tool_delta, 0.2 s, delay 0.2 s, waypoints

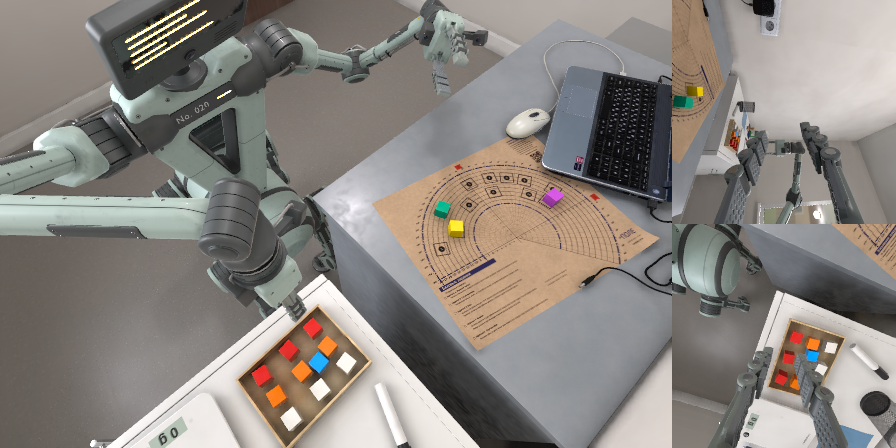R -121 521 171, 0 100 0, 75 0 -66, 35. L 175 443 565, -6 -13 -99, 31 -95 10, 50. Camera 663, -7 86 50, 100 8 0

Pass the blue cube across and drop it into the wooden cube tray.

done
